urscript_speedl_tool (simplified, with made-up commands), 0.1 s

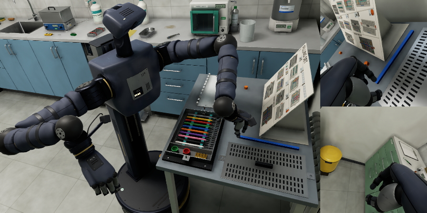R -226 624 426, 0 100 0, 69 0 -72, 5, tips 15 33 124, 16 61 125, 6 44 74, -10 40 66, -21 39 59. L 244 743 722, 0 100 0, -75 0 -66, 10, tips 15 -29 124, 15 -65 126, 6 -44 74, -9 -41 66, -22 -39 60. Base. Camera 1707, -8 61 79, 99 13 0

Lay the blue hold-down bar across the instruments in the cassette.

right: speedl(in_tool([0.000, 0.000, 0.000, 0.00, 0.00, 0.00]), a=5)
right: rq_move(242)
right: set_thumb([0.000, 0.000, 0.000])
right: set_index([0.000, 0.000, 0.000])
right: set_middle([0.000, 0.000, 0.000])
right: set_ring([0.000, 0.000, 0.000])
right: set_little([0.000, 0.000, 0.000])
left: speedl(in_tool([0.051, -0.096, 0.018, -0.01, 0.00, -0.71]), a=5)
left: rq_move(228)
left: set_thumb([0.000, 0.000, 0.000])
left: set_index([0.000, 0.000, 0.000])
left: set_middle([0.000, 0.000, 0.000])
left: set_ring([0.000, 0.000, 0.000])
left: set_little([0.000, 0.000, 0.000])
set_base([0.000, 0.000, 0.00])
